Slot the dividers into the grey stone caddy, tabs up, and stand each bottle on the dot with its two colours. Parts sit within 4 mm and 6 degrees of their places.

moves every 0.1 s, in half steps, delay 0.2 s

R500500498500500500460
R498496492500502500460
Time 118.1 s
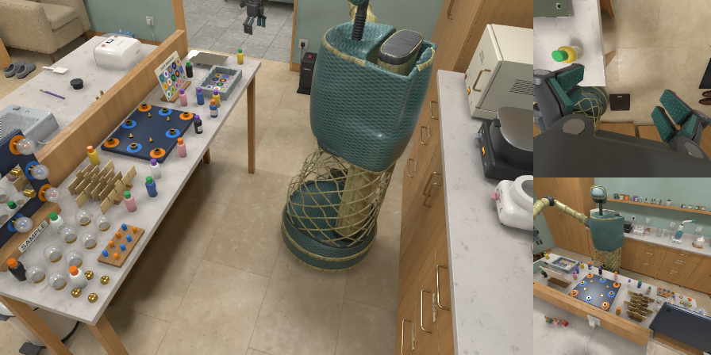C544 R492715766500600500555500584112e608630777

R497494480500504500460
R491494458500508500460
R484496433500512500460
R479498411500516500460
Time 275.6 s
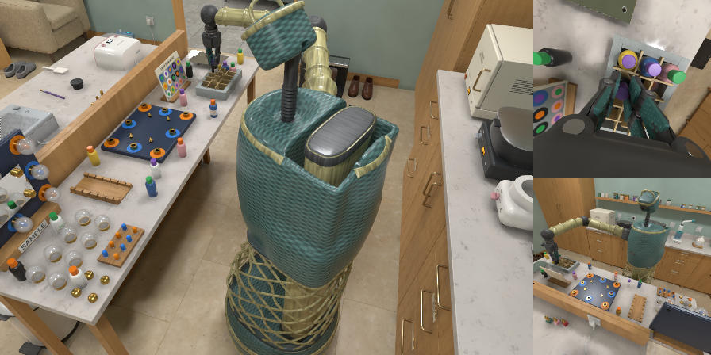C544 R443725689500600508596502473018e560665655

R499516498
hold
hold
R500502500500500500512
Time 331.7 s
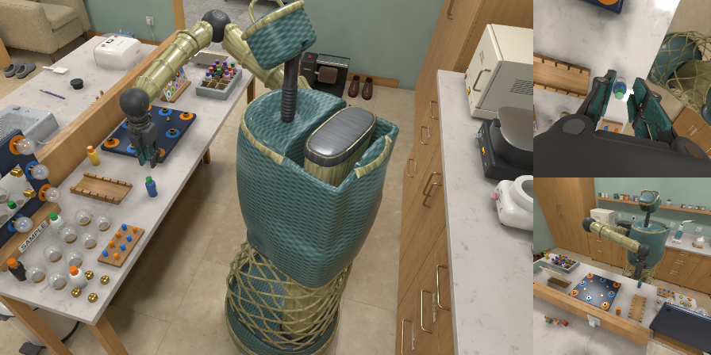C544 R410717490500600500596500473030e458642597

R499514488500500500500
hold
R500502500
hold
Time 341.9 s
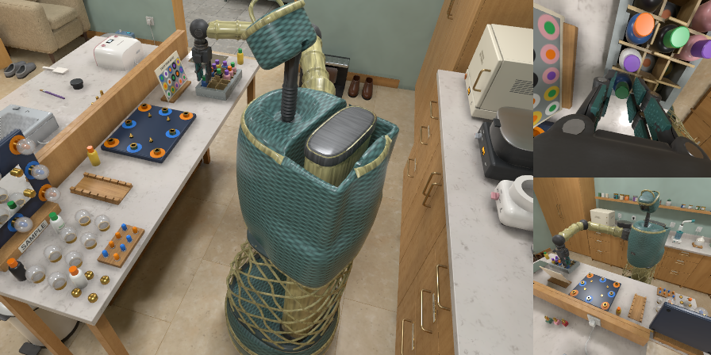C544 R434727659499600501596501473029e555674656

R489446483
R478458466
R465478446e465492497
R450494427
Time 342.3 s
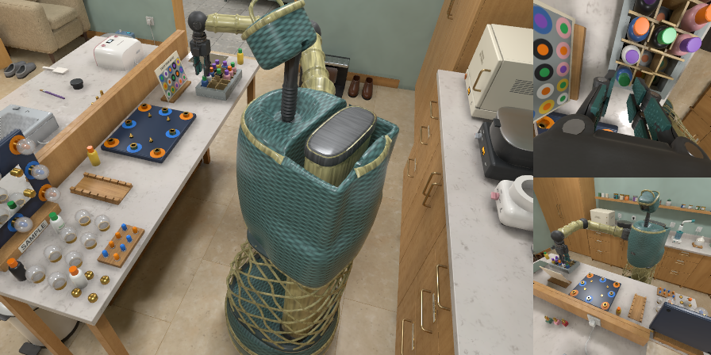C544 R432717656499600501596501473029e553669655

R440500415
R437500407
R437500404e427492489
R438500406e425492485
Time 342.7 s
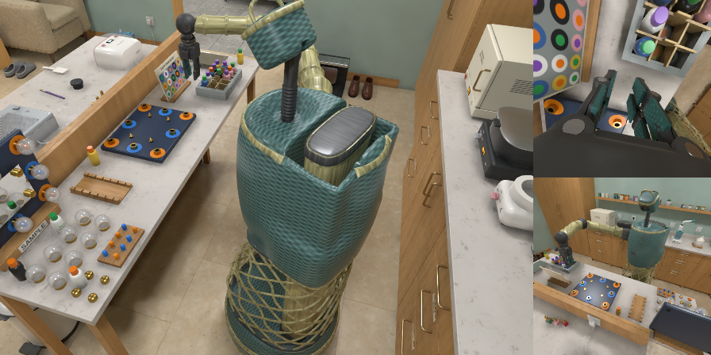C544 R420716639499600501596501473029e540667654

R437500407e425492483
R437498407e423492480
R437498404e420492476
R437500404
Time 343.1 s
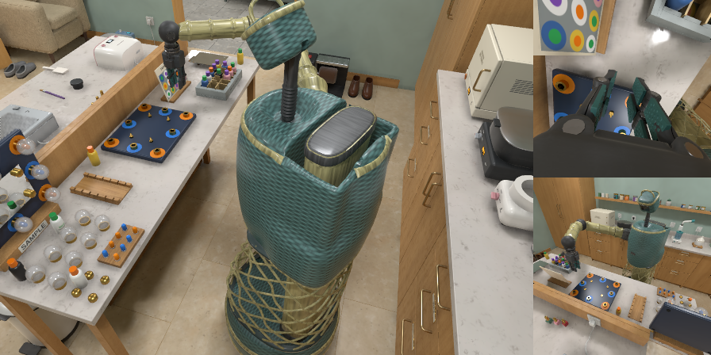C544 R407716619500600502596501473029e523665650

R437500407498500501500
R437498407
R437498407e419496462
R438500406
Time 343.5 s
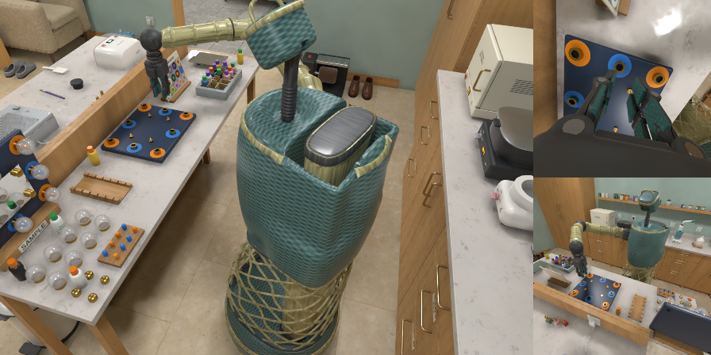C544 R394716598500600501596501473029e505662643

R438500406
R438498409
R438500406
R438500406e419502442
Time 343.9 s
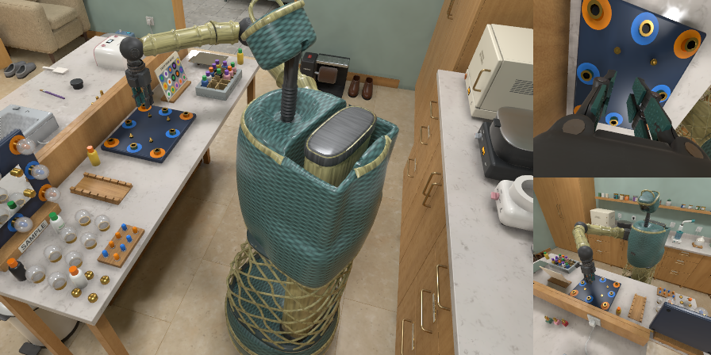C544 R380716579500600501596501473029e487661633

R437500407
R437500407497500500500
R438500406
R438500406
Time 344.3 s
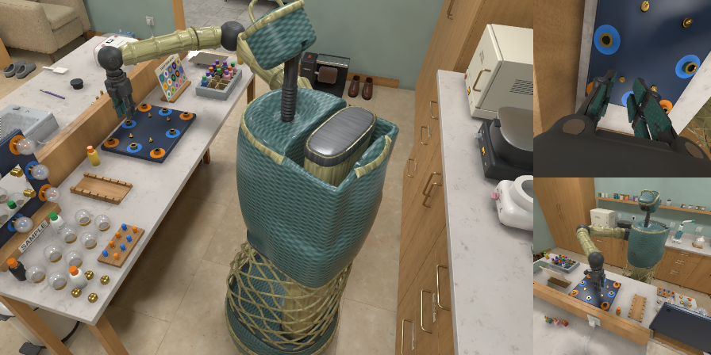C544 R367716559500600500596500473029e470661620

R438500409
R439500410
R443500415
R452504426
